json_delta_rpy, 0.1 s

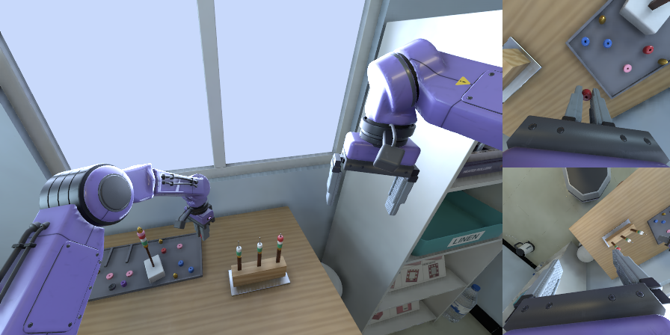R 478 -101 448, 0 0 -100, 0 100 0, 94. L 607 320 105, 1 0 -100, 38 93 0, 18. Base. Camera 138 22 699, 83 21 -51, 24 -97 0

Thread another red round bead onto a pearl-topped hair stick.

{"left": {"position": {"x": -3.7, "y": -20.5, "z": 14.3}, "rotation": {"roll": 0.0, "pitch": 0.1, "yaw": -0.5}, "grip": 0.00}}
